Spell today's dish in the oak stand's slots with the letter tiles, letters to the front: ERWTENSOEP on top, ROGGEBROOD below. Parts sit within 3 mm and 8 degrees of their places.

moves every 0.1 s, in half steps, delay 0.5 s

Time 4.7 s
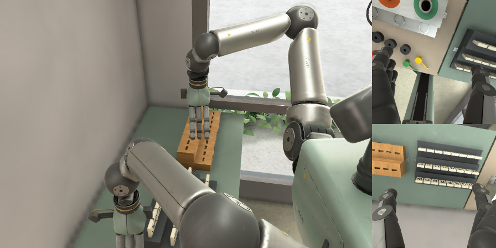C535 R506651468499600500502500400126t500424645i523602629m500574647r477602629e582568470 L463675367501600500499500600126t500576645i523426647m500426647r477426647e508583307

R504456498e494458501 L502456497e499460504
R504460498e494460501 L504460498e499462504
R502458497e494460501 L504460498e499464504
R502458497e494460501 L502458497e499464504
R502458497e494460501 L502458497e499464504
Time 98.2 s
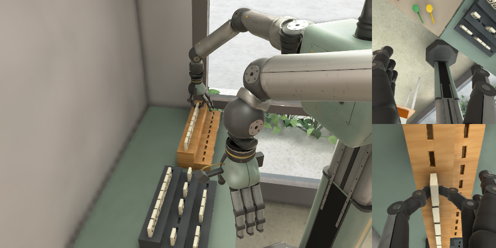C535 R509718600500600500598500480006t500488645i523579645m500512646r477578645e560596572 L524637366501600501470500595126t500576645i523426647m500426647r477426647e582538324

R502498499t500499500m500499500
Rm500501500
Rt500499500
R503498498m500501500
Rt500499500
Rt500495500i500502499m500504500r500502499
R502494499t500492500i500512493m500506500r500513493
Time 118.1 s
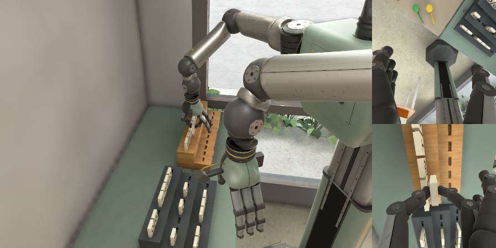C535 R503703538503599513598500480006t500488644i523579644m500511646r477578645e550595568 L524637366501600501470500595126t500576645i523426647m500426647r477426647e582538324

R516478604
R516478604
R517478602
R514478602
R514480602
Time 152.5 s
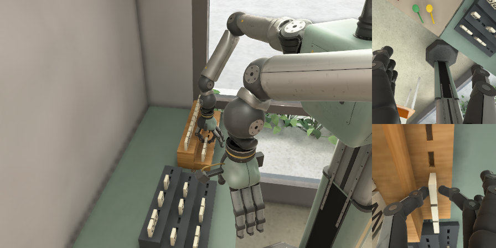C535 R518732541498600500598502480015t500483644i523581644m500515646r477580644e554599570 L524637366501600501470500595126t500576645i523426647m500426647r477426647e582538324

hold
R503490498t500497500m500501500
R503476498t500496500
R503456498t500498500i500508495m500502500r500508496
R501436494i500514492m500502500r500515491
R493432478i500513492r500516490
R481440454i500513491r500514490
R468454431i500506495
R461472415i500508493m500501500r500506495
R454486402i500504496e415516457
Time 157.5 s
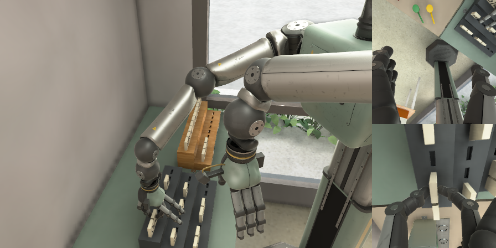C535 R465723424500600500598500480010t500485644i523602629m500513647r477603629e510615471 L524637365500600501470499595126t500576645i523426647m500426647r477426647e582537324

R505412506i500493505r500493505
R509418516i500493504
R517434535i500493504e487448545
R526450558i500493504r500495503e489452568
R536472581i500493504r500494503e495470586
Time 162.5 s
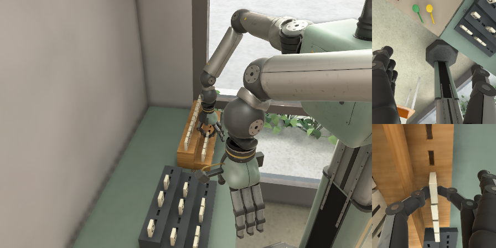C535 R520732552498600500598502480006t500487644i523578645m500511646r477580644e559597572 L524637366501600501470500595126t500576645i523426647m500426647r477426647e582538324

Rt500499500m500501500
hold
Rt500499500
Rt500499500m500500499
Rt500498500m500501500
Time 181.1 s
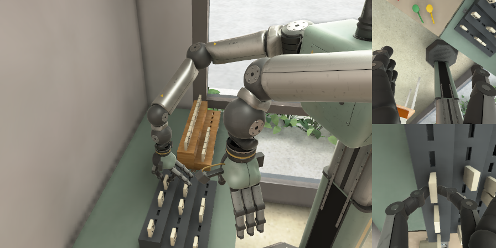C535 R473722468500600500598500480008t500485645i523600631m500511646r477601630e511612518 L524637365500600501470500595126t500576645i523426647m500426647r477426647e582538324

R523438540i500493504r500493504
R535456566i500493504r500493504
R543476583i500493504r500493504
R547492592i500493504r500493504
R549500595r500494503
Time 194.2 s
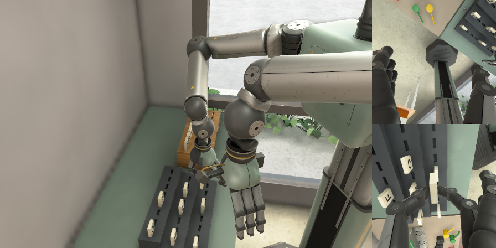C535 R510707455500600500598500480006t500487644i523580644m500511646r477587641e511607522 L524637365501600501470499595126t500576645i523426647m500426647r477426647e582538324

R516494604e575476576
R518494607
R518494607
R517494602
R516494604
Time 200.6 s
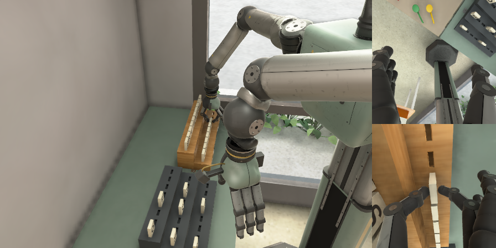C535 R527732585500600500598500480014t500483644i523577645m500515646r477578645e565594574 L524637366500600501470500595126t500576645i523426647m500426647r477426647e582538324

R495436466t500500501i500517489r500513491
R487448442i500514491r500511491
R476468418i500510493r500505496
R472486403i500505496r500509492
R470496394i500502498r500508493
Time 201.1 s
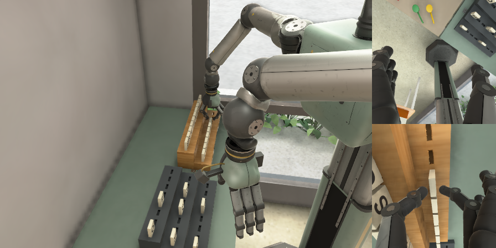C535 R527725585500600500598500480019t500480644i523582643m500517646r477583643e571592576 L524637366501600501470500595126t500576645i523426647m500426647r477426647e582538324

R471500394r500504496
R473502395i500503497r500504496
R475502394r500503497
R473502398i500504496r500502498
R472502396i500504496
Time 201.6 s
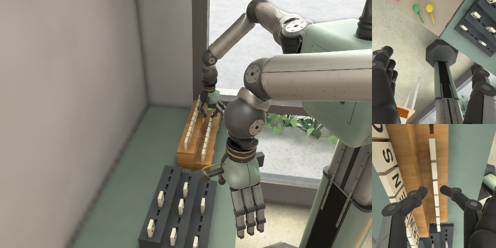C535 R522714568500600500598500480020t500480645i523602630m500518646r477598634e574588577 L524637366501600501470500595126t500576645i523426647m500426647r477426647e582538324

R472502396r500503498
R472502396r500503498e423526458
R473502395r500504496e420524450
R470502394r500502498
R473502398r500502498
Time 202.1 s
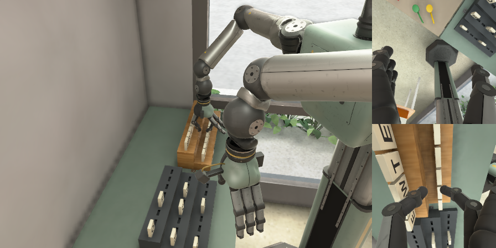C535 R514715539500600500598500480020t500480645i523600631m500518646r477600632e560594572 L524637366500600501470500595126t500576645i523426647m500426647r477426647e582538324

R473502395r500504496
R473502395501500502500
R473502395r500504497
R472502396r500502498e436518415
R473504398r500502498
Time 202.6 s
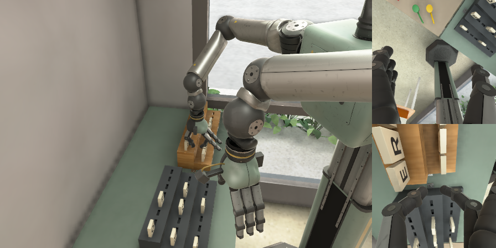C535 R506716511500600500598500480020t500480645i523600632m500518646r477600631e540601561 L524637366501600501470500595126t500576645i523426647m500426647r477426647e582538324

R476510408
R479514418
R487520447
R496520475
R500514493
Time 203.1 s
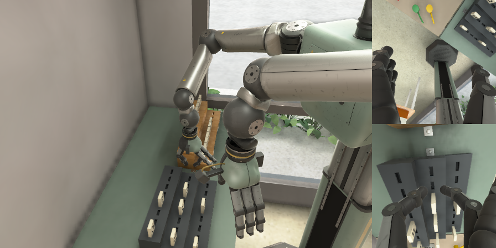C535 R498717482500600500598500480020t500480645i523600632m500518646r477602630e522608541 L524637366500600501470500595126t500576645i523426647m500426647r477426647e582538324

hold
hold
R503498500
hold
hold
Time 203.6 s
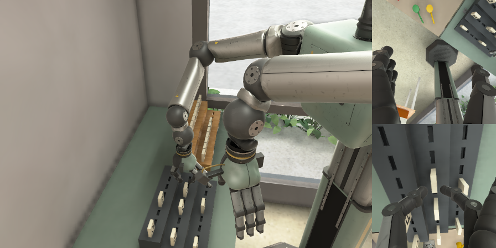C535 R493721465501600500598500480020t500480645i523600632m500518646r477603629e514613524 L524637365501600501470499595126t500576645i523426647m500426647r477426647e582538324

hold
R504498502
hold
hold
hold
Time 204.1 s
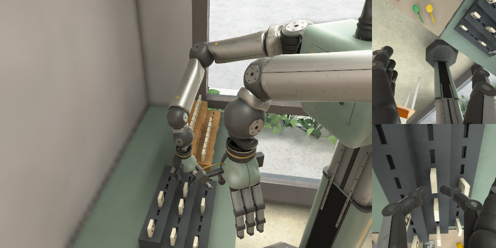C535 R493723464500600500598500480020t500480645i523600632m500518646r477603629e514613524 L524637366500600501470500595126t500576645i523426647m500426647r477426647e582538324

R501510502
R498522501t500502500i500503498m500499500
R500528500t500505500m500496500
R503528500t500505500
R504520499t500505500m500496500
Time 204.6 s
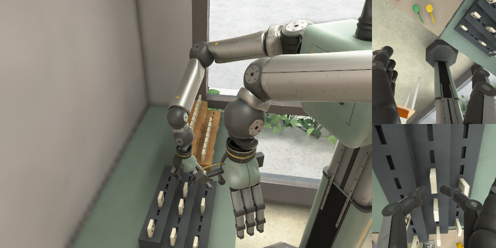C535 R493723464500600500598500480020t500480645i523600632m500518646r477603629e514613524 L524637366501600501470500595126t500576645i523426647m500426647r477426647e582538324

R503510500t500505500m500496500
R503504500t500505500m500496500
Rt500501500m500500501
Rt500505498i500498501m500492497r500498502
R503498500t500510495i500494505m500483492r500494505
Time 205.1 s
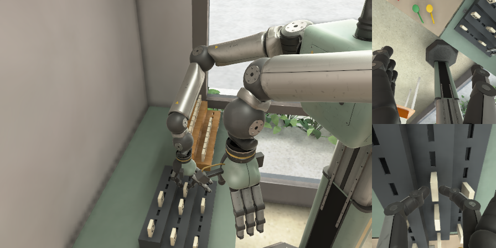C535 R492729465500600500598500480014t500484645i523602630m500515646r477603629e514616523 L524637365501600501470500595126t500576645i523426647m500426647r477426647e582538324

R503486500t500514493i500494505m500477488
R501470502i500494505m500479489r500494505
R502448503t500514494i500494505m500478490r500494505
R506432511i500493505r500494505
R510430533i500493504r500493505e507458540
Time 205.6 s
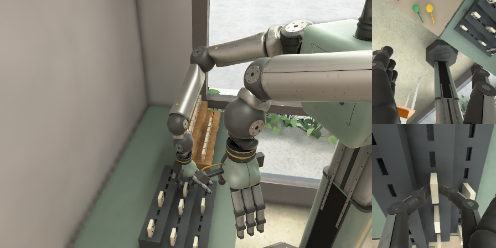C535 R493730464500600500598500480009t500487645i523602630m500513647r477603629e514617522 L524637365500600501470500595126t500576645i523426647m500426647r477426647e582538324

R518442557i500493504
R524460582i500493504
R531474597i500493504r500497502
R532482602i500493504r500497502
R531486604i500493503
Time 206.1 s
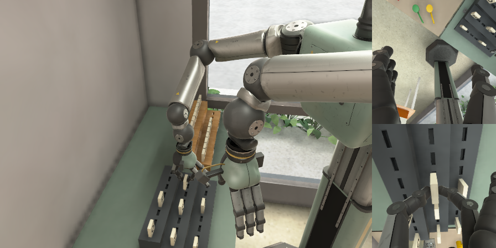C535 R493718466500600500598500480006t500488644i523592638m500512646r477593637e515612527 L524637365501600501470500595126t500576645i523426647m500426647r477426647e582538324

R530490603
R532490602
R533488600
R531488602
R530488600
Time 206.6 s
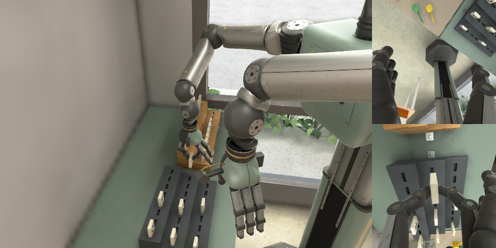C535 R499710488500600500598500480006t500488644i523583643m500512646r477588641e526604547 L524637366501600501470500595126t500576645i523426647m500426647r477426647e582538324

R531488602
R531488602
R532488602500500497500
R530488600
R530488600500500500500e567484519 Le498500501
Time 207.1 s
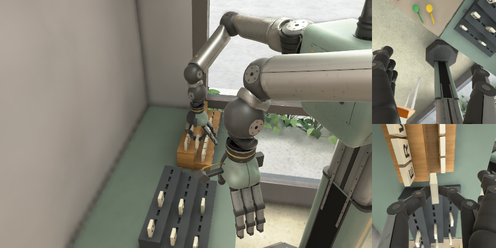C535 R507707519500600500598500480006t500488644i523578645m500512646r477586642e546597566 L524637366501600501470500595126t500576645i523426647m500426647r477426647e582538324

R531490602e565488516
R532488599
R533488600
R531488602
R529490598
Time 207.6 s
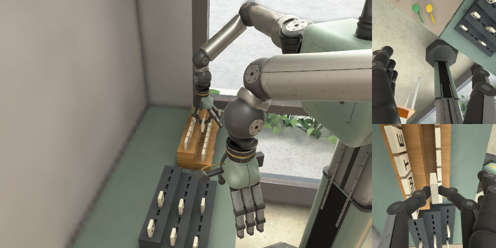C535 R515704547501600500598499480006t500488644i523578645m500512646r477586642e567590575 L524637366501600501470500595126t500576645i523426647m500426647r477426647e582538324

R530494600e524496502
R527508590
R525526576
R518546554
R510562527
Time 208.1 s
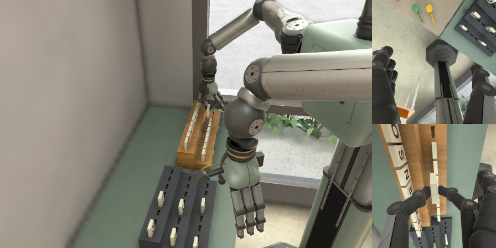C535 R522702573500600500598500480006t500488644i523578645m500512646r477586642e582586578 L524637366500600501470500595126t500576645i523426647m500426647r477426647e582538324

R506574511
R504574502
R502558499
R503536498
R504516499
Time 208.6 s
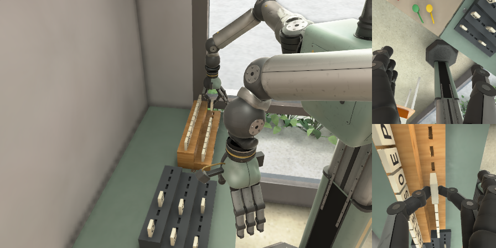C535 R529710596500600500598500480006t500488644i523578645m500512646r477586642e583586578 L524637366500600501470500595126t500576645i523426647m500426647r477426647e582538324

hold
hold
hold
hold
hold
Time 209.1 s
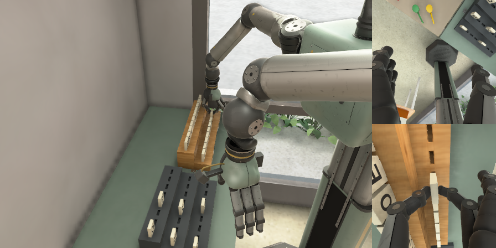C535 R529726597500600500598500480006t500488644i523578645m500512646r477586642e570592576 L524637366501600501470500595126t500576645i523426647m500426647r477426647e582538324

R500504497
R499512496
R500514497
R503514498
R503514498
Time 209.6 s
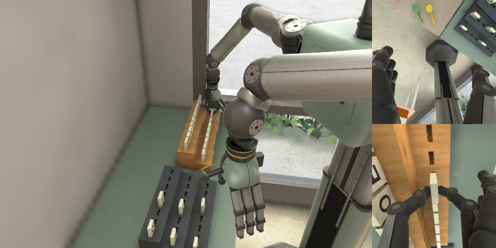C535 R529726597500600500598500480006t500488644i523578645m500512646r477586642e570592576 L524637366501600501470500595126t500576645i523426647m500426647r477426647e582538324

R503512498
R502508499500500500500
R502506499
hold
R503500498
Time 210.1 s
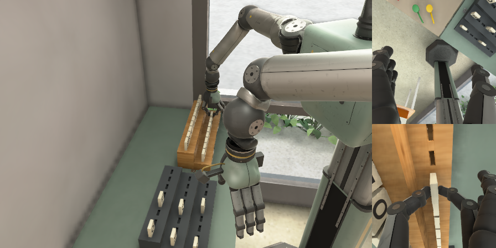C535 R529730596500600500598500480006t500488644i523578645m500512646r477586642e567594575 L524637366501600501470500595126t500576645i523426647m500426647r477426647e582538324

hold
hold
R502498499t500510496m500483492
Rt500503499m500494498
Rt500499500m500501500
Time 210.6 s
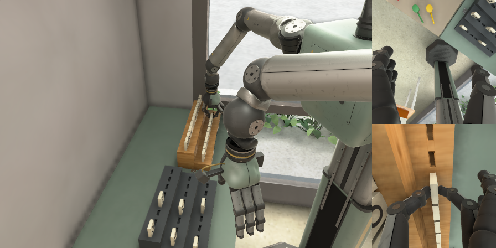C535 R529732596500600500598499480006t500488644i523578645m500512646r477586642e564595574 L524637366501600501470500595126t500576645i523426647m500426647r477426647e582538324

hold
Rt500499500
Rt500499500m500500499
Rt500496500i500502499m500502500r500501499
Rm500503500
Rt500495500
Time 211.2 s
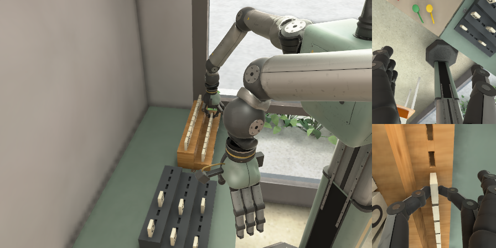C535 R529732596500600500598500480008t500487645i523578645m500513646r477586642e564595574 L524637366501600501470500595126t500576645i523426647m500426647r477426647e582538324

Rm500501500
Rm500499500
Rt500496500
hold
Rt500496501
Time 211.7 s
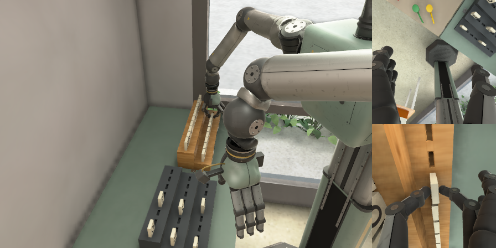C535 R529732596500600500598500480012t500486644i523579644m500515646r477586641e564595574 L524637366501600501470500595126t500576645i523426647m500426647r477426647e582538324

hold
R499496498
R500494500t500493501i500503499m500502500r500502499
R502484499t500493501i500511494m500503500r500509494
R500468497t500493501i500513492r500511492
R500446497t500496501i500513492r500509493e529472508 Le498500501
R501428492t500501500i500510493r500508493
R495426474t500503500i500507495
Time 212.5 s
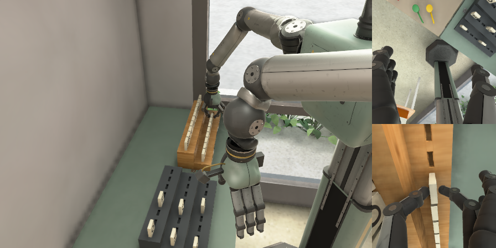C535 R529732596500600500598500480015t500483644i523579644m500515646r477587641e565595574 L524637366500600501470500595126t500576645i523426647m500426647r477426647e582538324

R484440449i500506496r500504496
R475460426
R466474405i500504497
R464486399
R465494396i500502498
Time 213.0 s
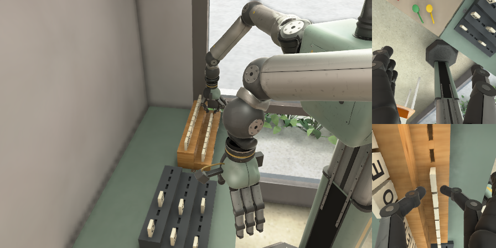C535 R529721596500600500598500480024t500477645i523594635m500518646r477598633e572589576 L524637366501600501470500595126t500576645i523426647m500426647r477426647e582538324

R465496394
R466496398
R464494397
R463496395
R463496395
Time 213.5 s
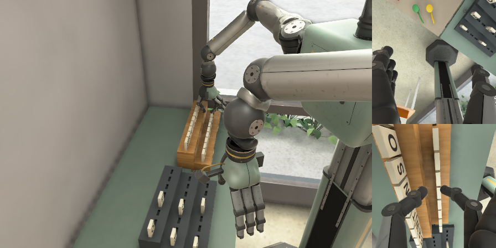C535 R522711578500600500598500480021t500480645i523601631m500518646r477602629e575586577 L524637366501600501470500595126t500576645i523426647m500426647r477426647e582538325

R463496395
R464494397
R466494398e428526461
R465496394e425526454
R463494398501500502500e425526447
